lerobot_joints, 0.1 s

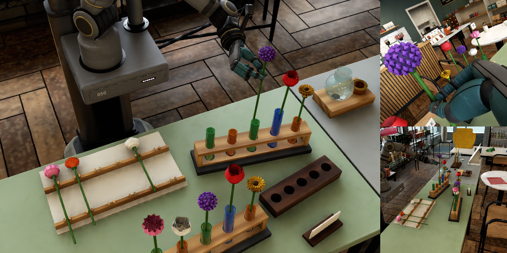R joints -36 19 15 106 79 -59 23, 527 297 312, 83 48 -28, 50 -87 0, 0, tips 13 32 104, 14 46 106, 6 37 57. Torso joints 492. Base. Camera 1240 -207 1102, -60 26 -75, 40 92 0
{"j1.pos": -35.9, "j2.pos": 19.1, "j3.pos": 15.2, "j4.pos": 105.9, "j5.pos": 79.1, "j6.pos": -59.3, "j7.pos": 22.6, "grip.pos": 0, "thumb_x.pos": 13.4, "thumb_y.pos": 31.5, "thumb_z.pos": 104.1, "index_x.pos": 14.0, "index_y.pos": 46.0, "index_z.pos": 105.8, "middle_x.pos": 5.6, "middle_y.pos": 37.0, "middle_z.pos": 57.4, "t1.pos": 492.0, "forward.pos": 0.0, "left.pos": 0.0, "turn_left.pos": 0.0}

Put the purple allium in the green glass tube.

{"j1.pos": -36.2, "j2.pos": 20.1, "j3.pos": 15.1, "j4.pos": 105.8, "j5.pos": 78.0, "j6.pos": -59.9, "j7.pos": 24.2, "grip.pos": 0, "thumb_x.pos": 13.9, "thumb_y.pos": 36.1, "thumb_z.pos": 102.5, "index_x.pos": 14.5, "index_y.pos": 41.9, "index_z.pos": 104.5, "middle_x.pos": 5.6, "middle_y.pos": 37.0, "middle_z.pos": 58.0, "t1.pos": 492.0, "forward.pos": 0.0, "left.pos": -0.1, "turn_left.pos": 0.0}
